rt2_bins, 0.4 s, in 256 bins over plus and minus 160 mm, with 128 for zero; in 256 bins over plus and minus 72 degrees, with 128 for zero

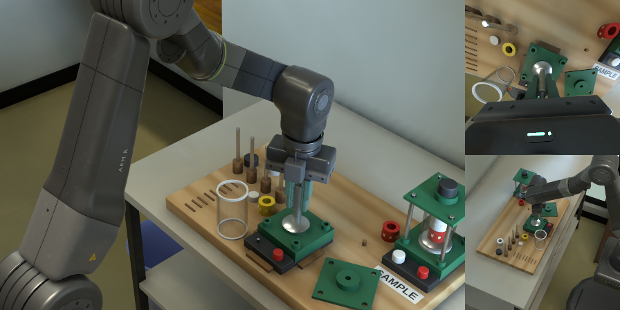R 548 -7 123, 0 0 -100, 45 -90 0, 15. Base. Camera -182 -663 946, 53 60 -59, 75 -66 0

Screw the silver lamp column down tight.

0 127 128 128 128 128 127 185 128 128 128
